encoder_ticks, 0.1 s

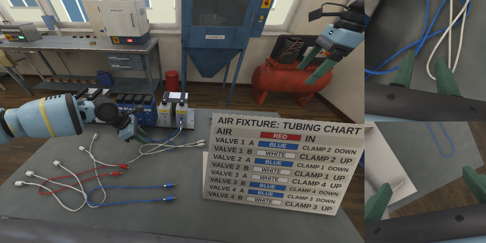R joints 132 35 -93 45 105 -104 -60, 622 -363 1190, 6 17 -98, 95 -31 0, 110. L joints 108 53 -102 101 98 -52 -28, 522 209 908, 15 -42 -90, -95 -32 -1, 31. Torso joints 452. Base. Head 5 44. Camera 168 7 1371, 72 6 -69, 9 -100 0
3553,2447,990,2555,3243,868,1369,110,3275,2650,888,3194,3158,1453,1724,31,452,0,0,2048,2104,2549

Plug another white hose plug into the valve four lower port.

3554,2447,990,2554,3243,868,1369,110,3309,2658,898,3208,3177,1423,1732,31,452,0,0,2048,2106,2548
